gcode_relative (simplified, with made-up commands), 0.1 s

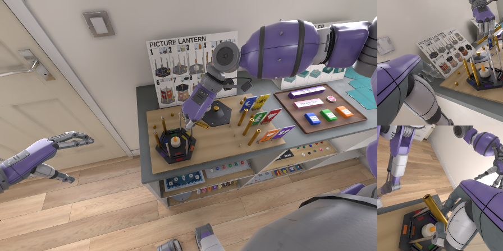R 370 -146 990, 15 8 -99, -47 88 0, 1, tips 17 34 106, 19 56 108, 6 45 63, -10 43 55. L 366 207 994, 12 -45 -88, -67 62 -40, 96, tips 15 12 123, 21 -106 124, 4 -106 125, -13 -107 122. Base. Head -21 55. Camera 99 -25 1400, 54 -20 -82, -35 -94 0

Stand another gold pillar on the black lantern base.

T1 G91 G1 X5.1 Y2.4 Z3.4 A-1.6 B4.2 C-5.2 S0.0
